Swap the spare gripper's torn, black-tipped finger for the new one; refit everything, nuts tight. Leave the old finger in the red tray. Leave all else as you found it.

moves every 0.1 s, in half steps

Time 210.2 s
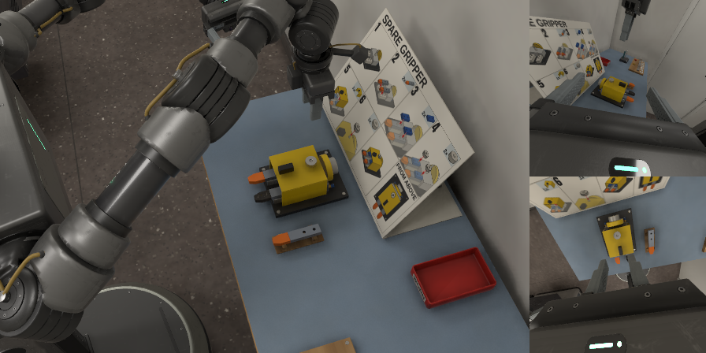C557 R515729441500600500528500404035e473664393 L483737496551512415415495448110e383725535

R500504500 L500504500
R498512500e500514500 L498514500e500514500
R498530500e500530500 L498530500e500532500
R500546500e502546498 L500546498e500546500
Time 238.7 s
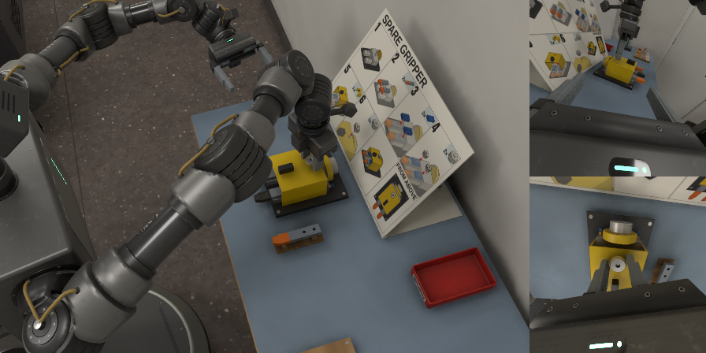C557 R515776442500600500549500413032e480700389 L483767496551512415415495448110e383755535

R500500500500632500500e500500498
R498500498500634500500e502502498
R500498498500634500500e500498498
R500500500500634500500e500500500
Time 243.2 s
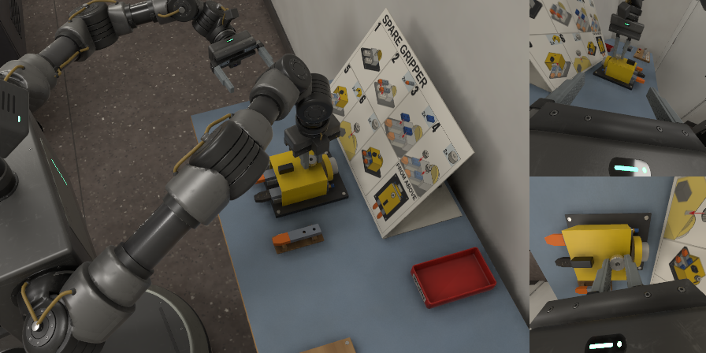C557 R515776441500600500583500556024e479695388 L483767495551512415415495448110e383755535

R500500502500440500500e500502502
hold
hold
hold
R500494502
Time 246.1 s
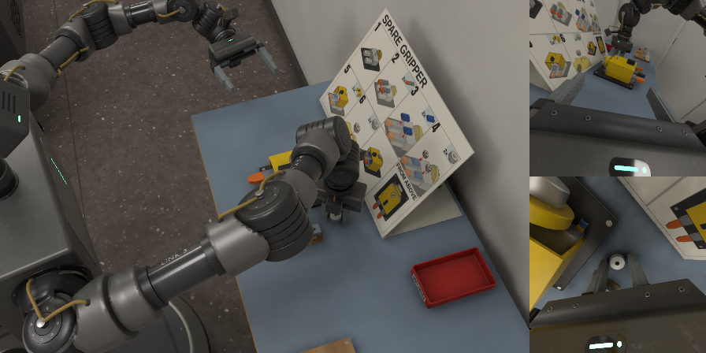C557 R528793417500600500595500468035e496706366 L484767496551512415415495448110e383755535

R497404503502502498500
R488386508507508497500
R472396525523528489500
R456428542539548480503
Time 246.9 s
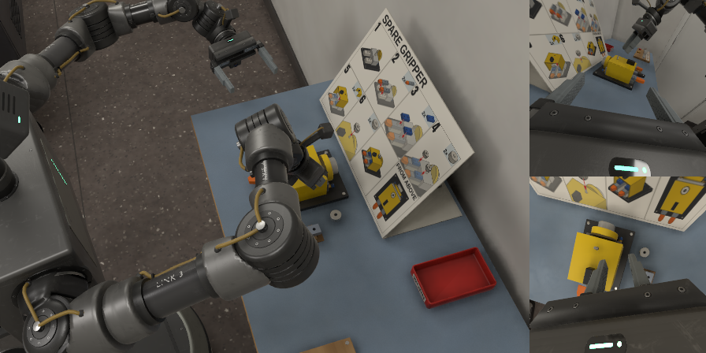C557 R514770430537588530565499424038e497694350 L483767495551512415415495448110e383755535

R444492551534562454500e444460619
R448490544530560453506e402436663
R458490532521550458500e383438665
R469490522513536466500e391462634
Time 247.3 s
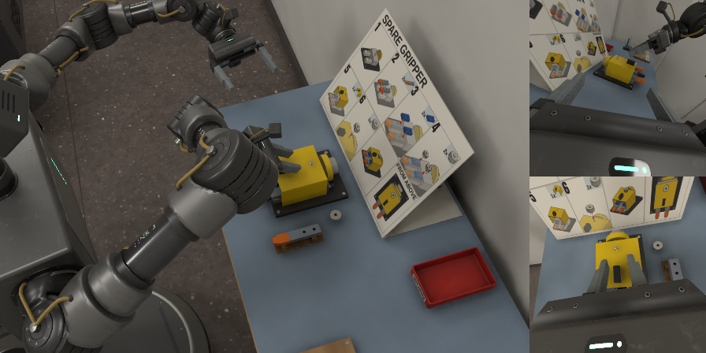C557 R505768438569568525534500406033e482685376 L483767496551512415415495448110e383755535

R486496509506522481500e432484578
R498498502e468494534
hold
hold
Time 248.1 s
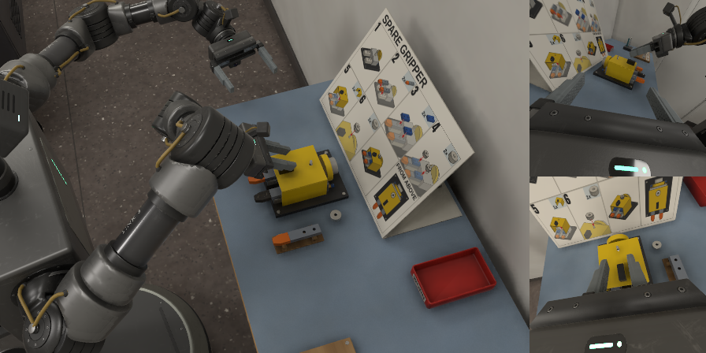C557 R504768438574563521528500404033e473683386 L483767496551512415415495448110e383755535

R498518498e492502510
R498534500e486504519
R498540500500498500500e487510522
R498532500
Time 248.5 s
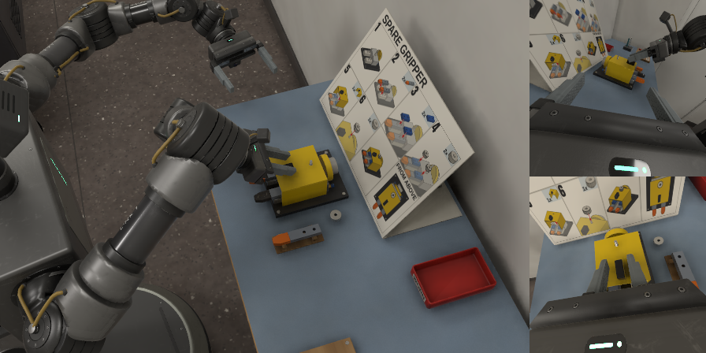C557 R503774438574563522528500404033e472684388 L483767496551512415415495448110e383755535

R498520498
hold
hold
R500500500500500500467
hold
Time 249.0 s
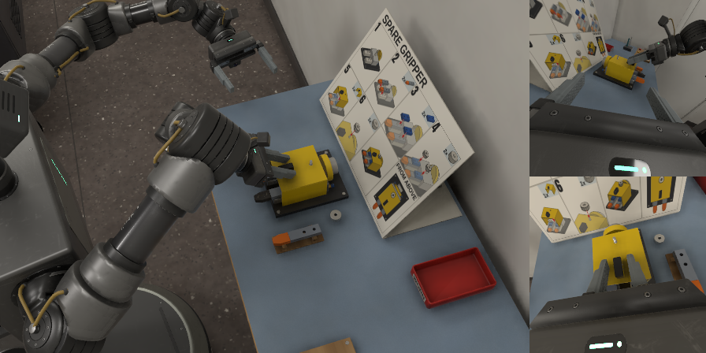C557 R503775438574563522529500404033e472686389 L483767496551512415415495448110e383755535

hold
hold
hold
hold
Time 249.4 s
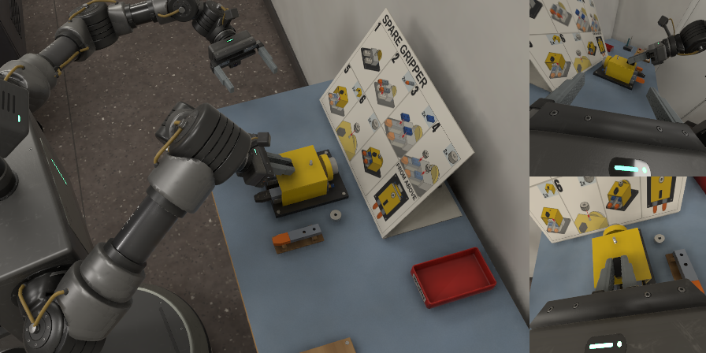C557 R503775438574563522528500404013e472686389 L483767496551512415415495448110e383755535

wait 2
R500488500
R500476500
R500458500
R500448500
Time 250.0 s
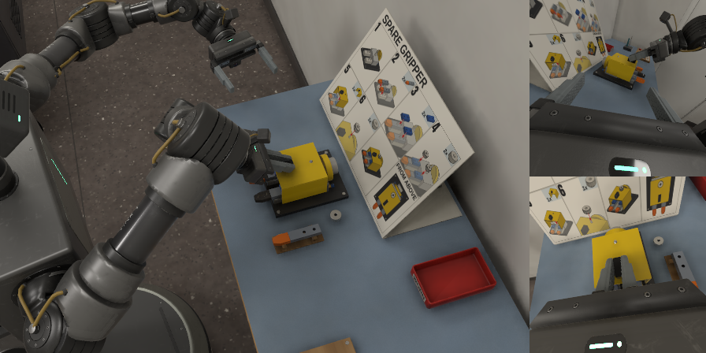C557 R503772438574563522529500404013e471683388 L483767496551512415415495448110e383755535

R500434498
R504426493e474438468
R520418465e477424444
R537420432e498428412
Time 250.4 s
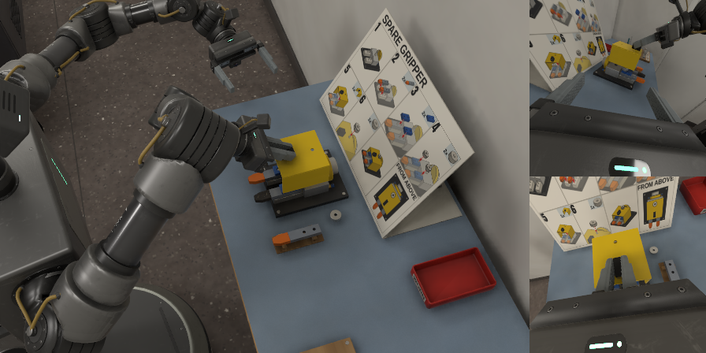C557 R505758436574563522529500404013e468672381 L483767496551512415415495448110e383755535

R556446402e532452388
R568476382e560484374
R574496375
R572500374
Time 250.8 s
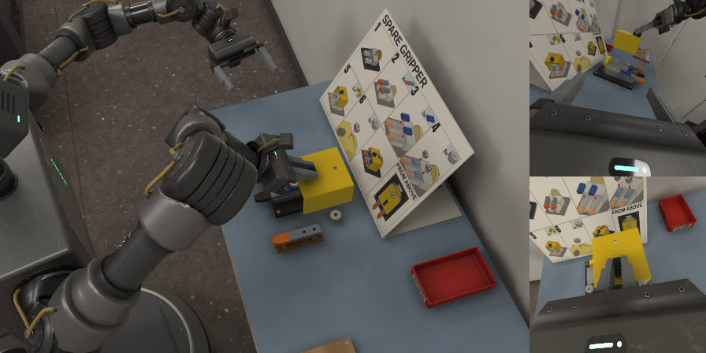C557 R516751416574563522529500404013e477666357 L483767496551512415415495448110e383755535

R570506376
R566520381
R553558405
R536596436e563592444
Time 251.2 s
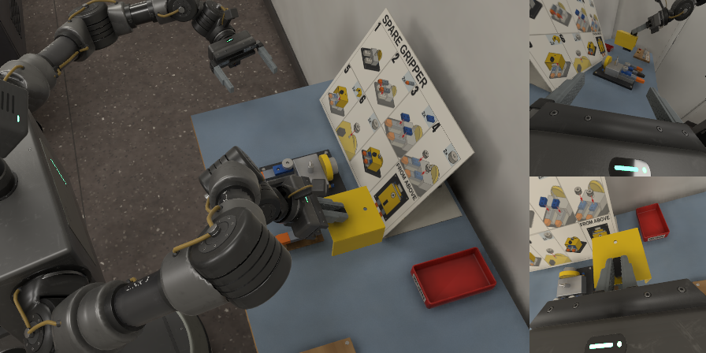C557 R529756394574563522529500404013e488673332 L483766495551512415415495448110e383755535

R518614471e564606487
R506610491
R500580500
R498548500500500500519
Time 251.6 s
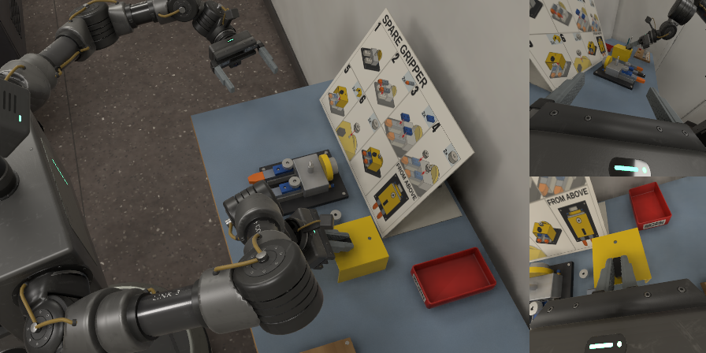C557 R532776390574563522529500404013e498691332 L484767496551512415415495448110e383755535

R498522500
hold
hold
R498500500500500500500
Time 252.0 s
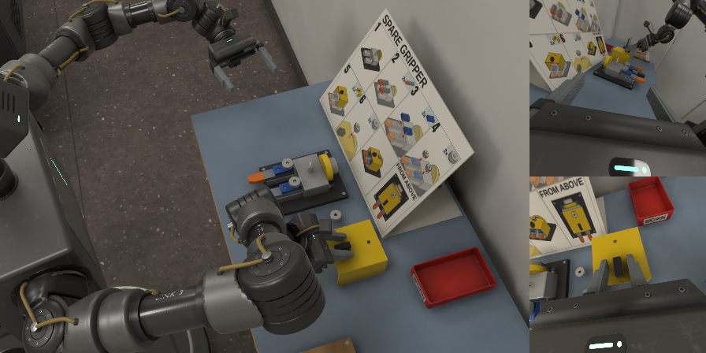C557 R531779390574563522528500404032e499693333 L483767496551512415415495448110e383755535

hold
hold
hold
R500476502
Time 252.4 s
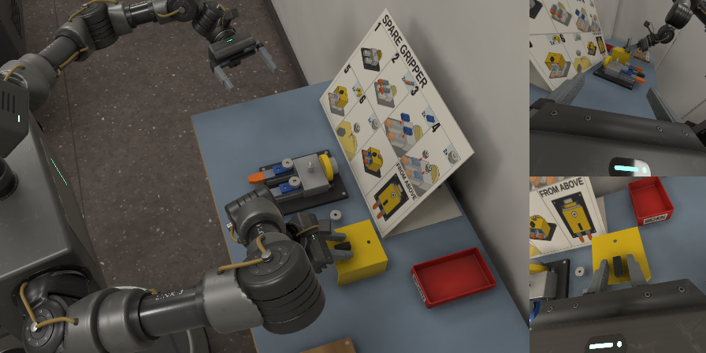C557 R531779390574563522528500404032e499693333 L483767496551512415415495448110e383755535

R498450508499500504500
R483434533494500519500
R464438562488500536504
R448460591485500552500e470450563
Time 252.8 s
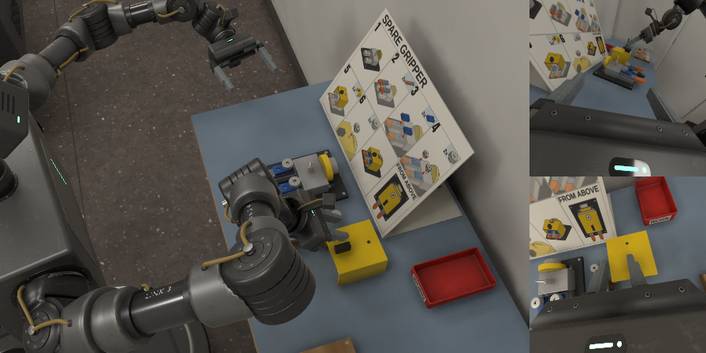C557 R527767397564575519528500404036e495684333 L483766495551512415415495448110e383755535

R439486605483500560500e475472587
R433504612482500564500
R431510612482500566500
R432512608482500566500
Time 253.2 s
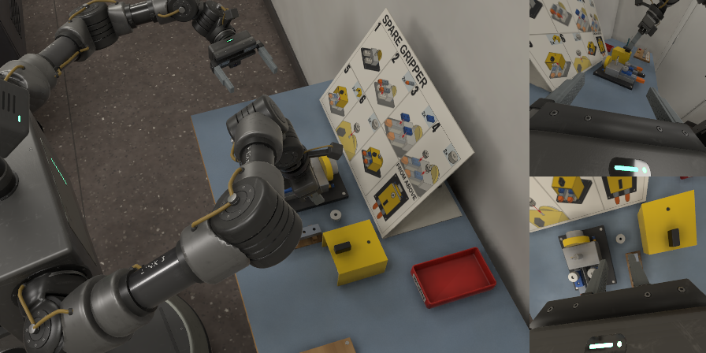C557 R515768419528596508528500404036e490682352 L483767496551512415415495448110e383755535

R436520599483500560500
R449530577488500545503
R467536548492500529500
R486528519
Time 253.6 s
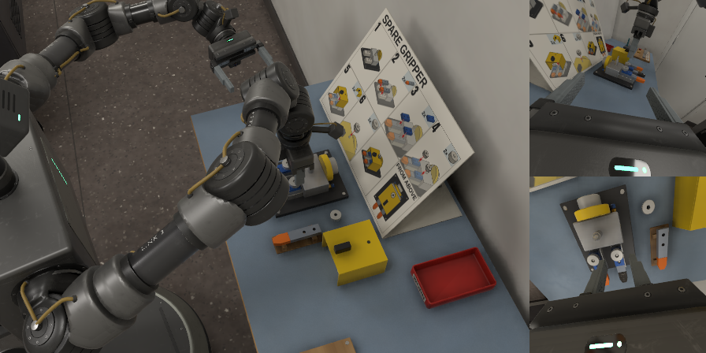C557 R506773432501600500528500404039e486690373 L483767496551512415415495448110e383755535

R497512503499500504496
hold
hold
R500500500500500500507
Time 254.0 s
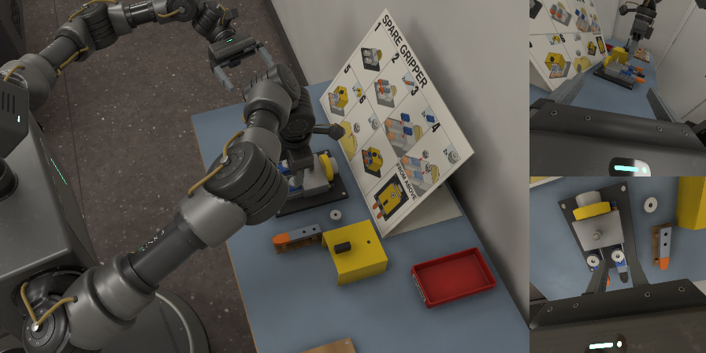C557 R506774432500600500528500404035e486691374 L483767496551512415415495448110e383755535

hold
hold
hold
R500500500500524500500
R500502500500550500500e500500498
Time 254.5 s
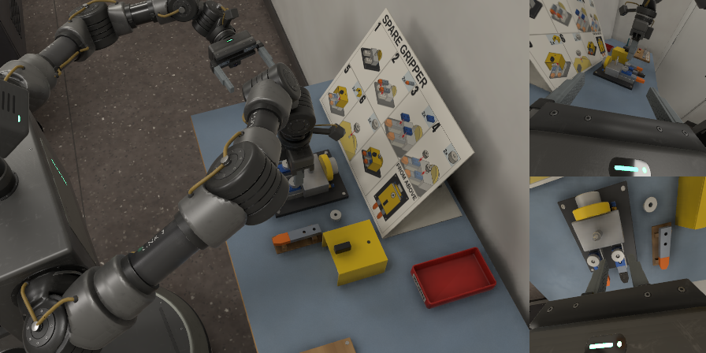C557 R506774432500600500525500403035e486691374 L483767496551512415415495448110e383755535

R500504500500582500500e502502498
R500506500500602500500e500500498
R498506500500616500500e502506498
R498508498500622500500e502504498
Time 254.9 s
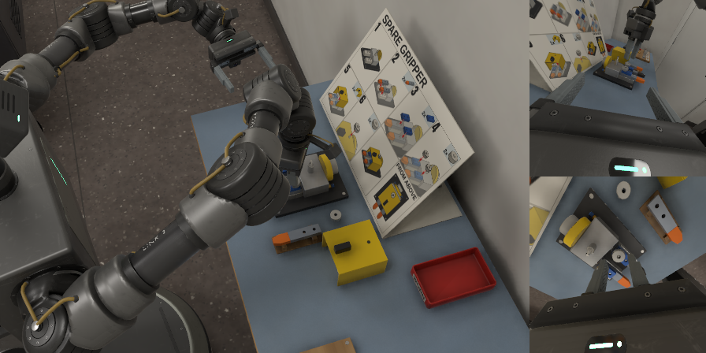C557 R506775432500600500464500407035e487692374 L483767496551512415415495448110e383755535

R500506500500624500500e502504498
R500506500500624500503e502502498
R500506500500622500500e502504498
R498506500500622500500e502504498
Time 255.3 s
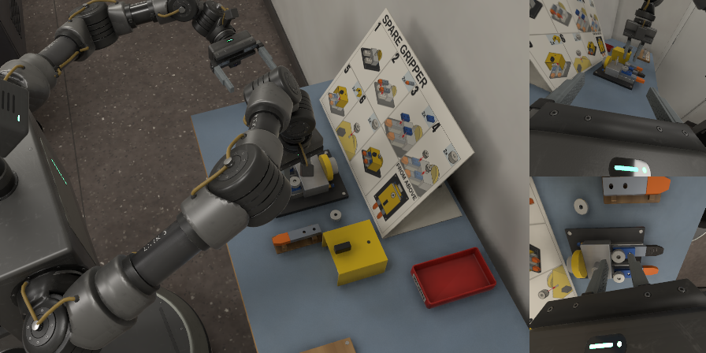C557 R506776432500600500408500462038e487692374 L483767496551512415415495448110e383755535

R500508500500624500495e502508498
R500510500500624500500e502506498
R500516498500620500500e506514499
R498522498500616500500e506514499
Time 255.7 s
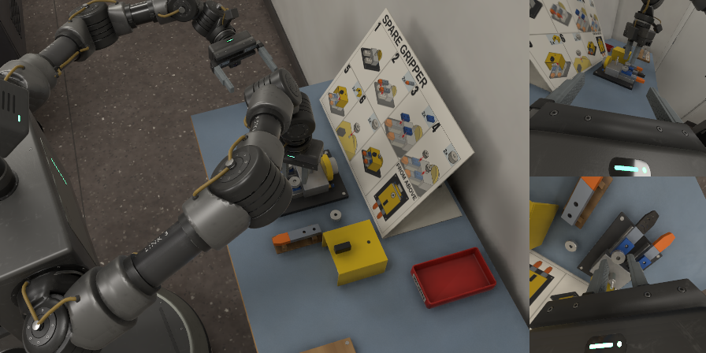C557 R506778432500600500409500541033e488694374 L483767496551512415415495448110e383755535

R498528500500596500500e508520500
R500524500500568500500e508520500
R500516500500538500500e506514499
hold
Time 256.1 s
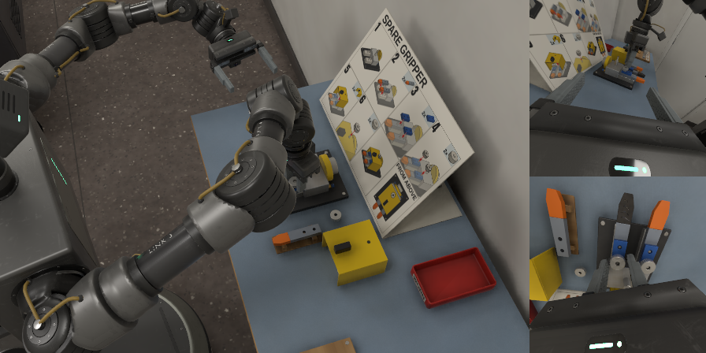C557 R506783432500600500440500580033e489698374 L483767496551512415415495448110e383755535

hold
hold
R500498500502500500467
R500500500502492500500
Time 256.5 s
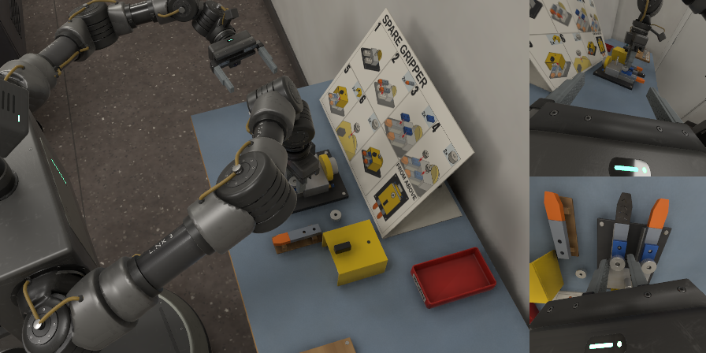C557 R506783432500600500441500581033e489698374 L483767496551512415415495448110e383755535

R500500500500450500500
R500500500500404500500
R500498500500374500500
R500498500500368500500e482468506
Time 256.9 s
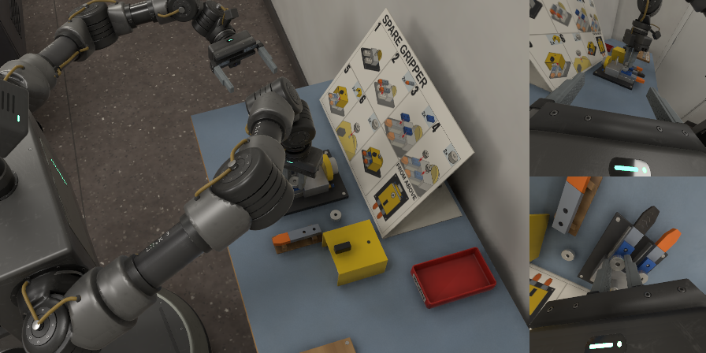C557 R505783432500600500405499532023e488695374 L483767496551512415415495448110e383755535

R500498500500366498500
R502498498500368498500
R502498498500368498500e489482504
R502498498500366498500e493492503
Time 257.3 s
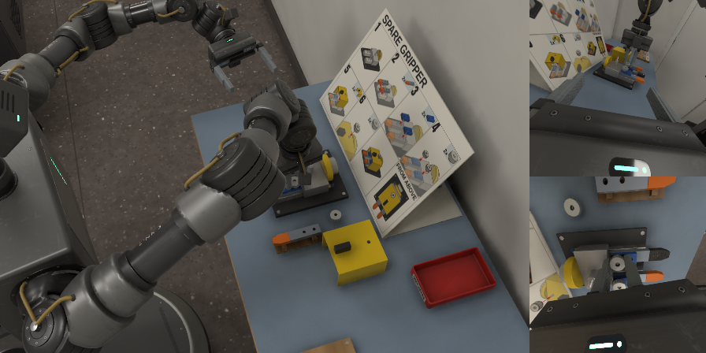C557 R505783432499600500415499447023e485690376 L483767496551512415415495448110e383755535

R502498498500368498500e498498500
R502498498500366498500e498496500
R502498500500368498500e498496500
R502498500500368498500e500498498
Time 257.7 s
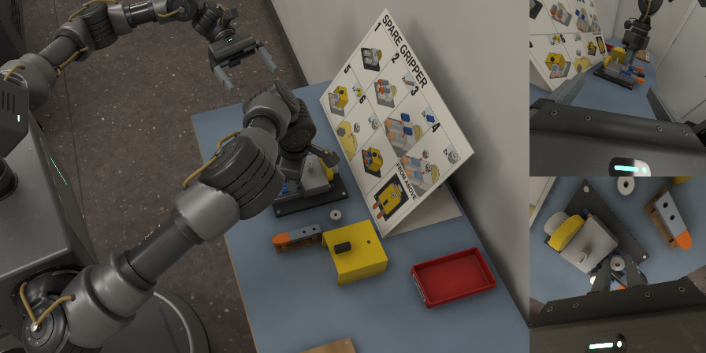C557 R505783432499600500487500401023e485690376 L483767496551512415415495448110e383755535

R504498501502368498500e500498498
R504498501502368498500e503500497
R504498501502366498500e500498498
R504498501502368500500e501498496
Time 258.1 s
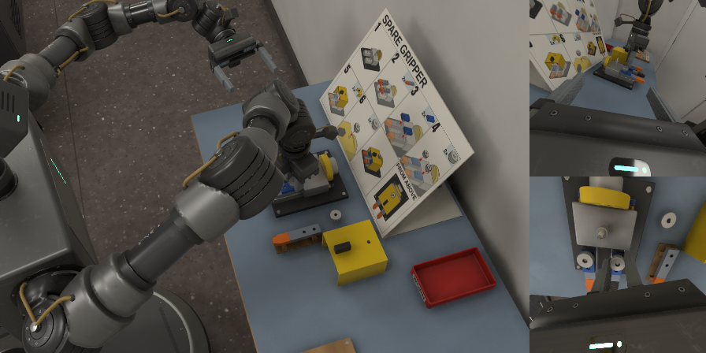C557 R505783432500600499568500426023e485690376 L483767496551512415415495448110e383755535

R504498501502368500500e503500497
R502498500502368500500e503502497
R502498502502368500500e503502497
R502498502502366500500e500498498
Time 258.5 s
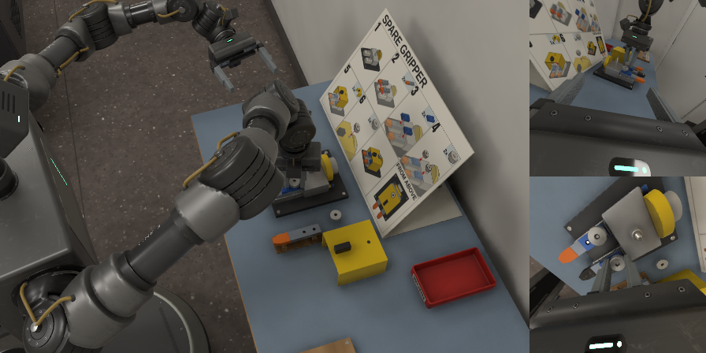C557 R505783432500600500600500505023e485690376 L483767496551512415415495448110e383755535

R502498502502368500500e500498498
R502498502502368500500e500498498
R500498502500368500500e500500498
R500498502500374500500e500500498
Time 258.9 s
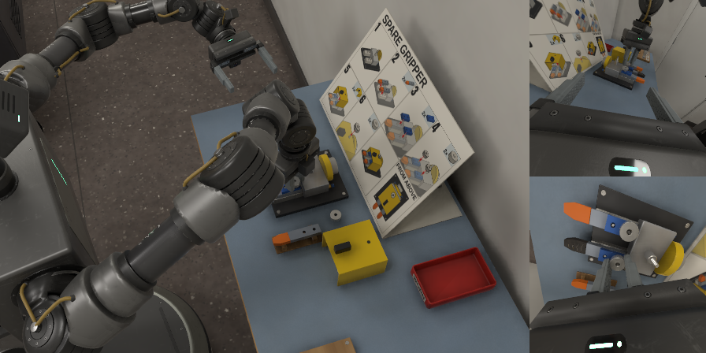C557 R506783432500600500561500580023e484689376 L483767496551512415415495448110e383755535

R500498502500414500500
hold
hold
hold
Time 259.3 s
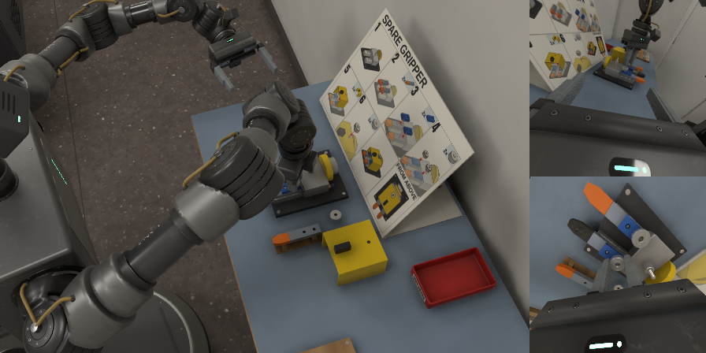C557 R506783432500600500537500593023e484689376 L483767496551512415415495448110e383755535

R500498500500500500515
R500498500500500500508
hold
hold
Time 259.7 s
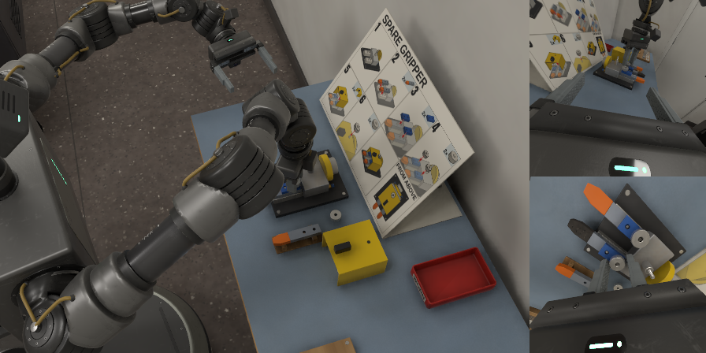C557 R506783432500600500537500593031e484689376 L483767496551512415415495448110e383755535

R500500500500508500500
R500500500500550500500
R500500500500596500500
R500500500502624500500
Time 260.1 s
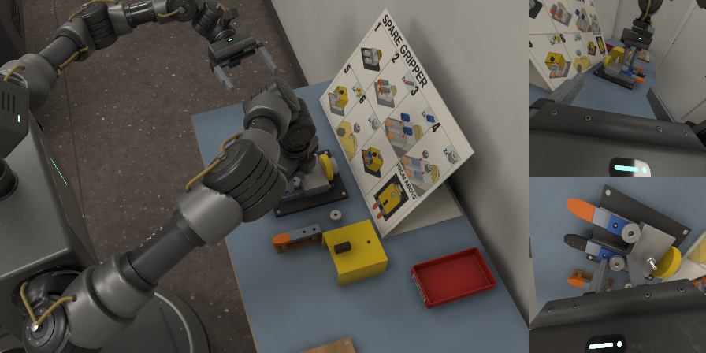C557 R506783432500600500570500571031e485691375 L483767496551512415415495448110e383755535

R498502498500630500500
R500500498500632500500
R498500500500632502500
R500500500500632500500e509516498
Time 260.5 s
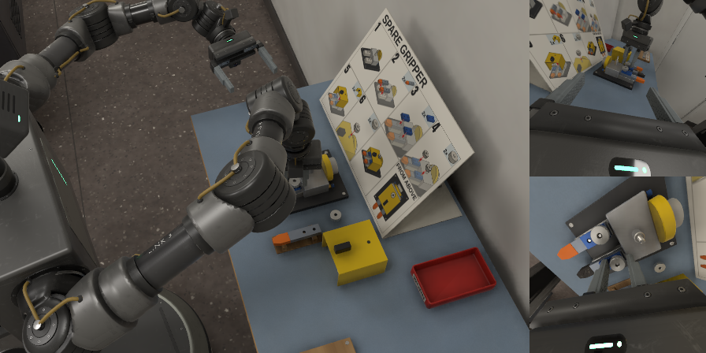C557 R505783432500600500600500492031e489697374 L483767496551512415415495448110e383755535

R500500500500632500500e502504498
R500500500500632500500e500500500
R498500500500632500500e498498500
R500500500500634500500e498496500
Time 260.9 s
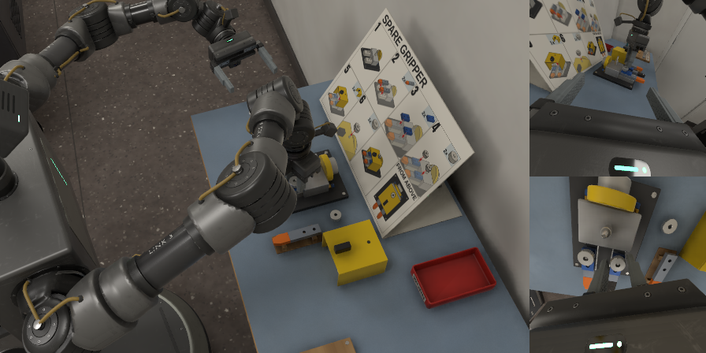C557 R506783432500600500558500418031e489697374 L483767496551512415415495448110e383755535

R500500498500634500500e500500500
R500500500500632500500e500500498
R500500500500634500500e500500500
R500500500500634500500e500500500
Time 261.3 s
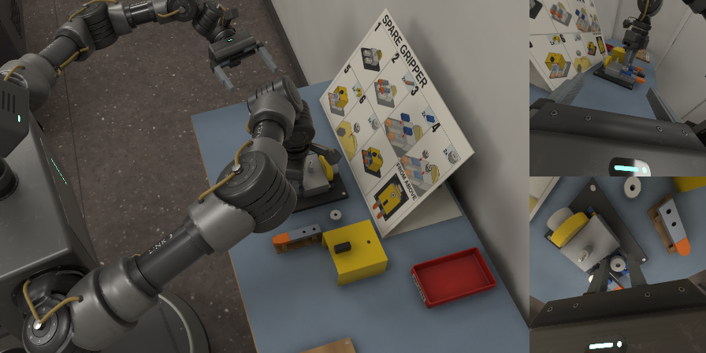C557 R506783432500600500474500403031e489697374 L483767496551512415415495448110e383755535

R500500500500634500500e500500500
R500500500500632500500e498498500
R500498500500632500500e498496500
R498498500500632500500e500500498
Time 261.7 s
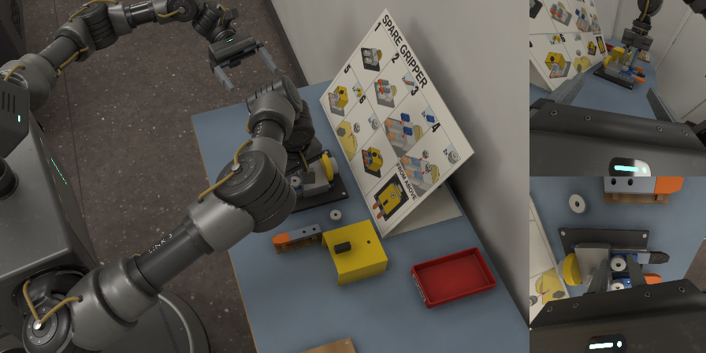C557 R506783432500600500409500458031e489697374 L483767496551512415415495448110e383755535

R498500500500634500500e500500498
R500500498500634500500e502504498
R500500498500632500500e500500498
R500500500502632500500e500498498
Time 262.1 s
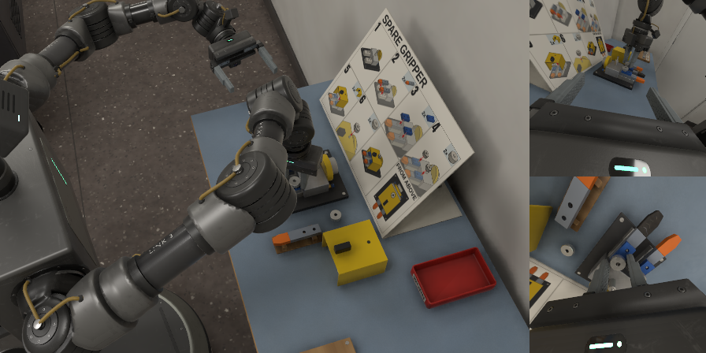C557 R506783432500600500410500543031e489697374 L483767496551512415415495448110e383755535

R500500500502626500468
R500500500500584500500
R500500498500538502500
hold
